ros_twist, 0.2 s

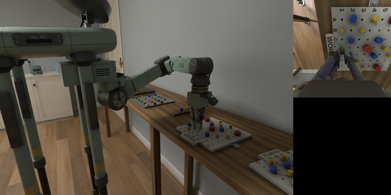R 495 -288 57, -1 0 -100, 100 -2 -1, 9. Base. Camera 6 -788 383, 44 86 -28, 88 -46 -4

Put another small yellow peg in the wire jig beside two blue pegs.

twist: {linear: {x: -0.001, y: 0.000, z: -0.036}, angular: {x: 0.00, y: 0.00, z: 0.00}}
gripper: {position: 0.000}
cmd_vel: {linear: {x: 0.000, y: 0.000}, angular: {z: 0.00}}
